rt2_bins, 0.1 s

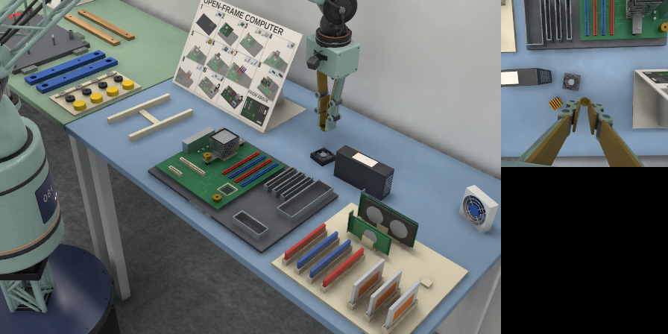R 903 136 863, 2 0 -100, -59 81 -1, 19. Base. Camera 700 -1223 1744, 0 79 -61, 100 1 1

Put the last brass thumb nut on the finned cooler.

0 110 127 130 129 128 149 255 128 128 128
